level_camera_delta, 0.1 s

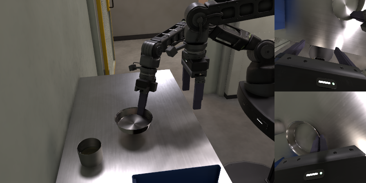R -12 564 800, -21 94 -26, 37 32 87, 4. L 162 416 673, 0 100 0, -11 0 99, 110. Camera 1514, -2 50 86, 100 5 0

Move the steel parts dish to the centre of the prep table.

R500499500500500500496 L500500500500500500500
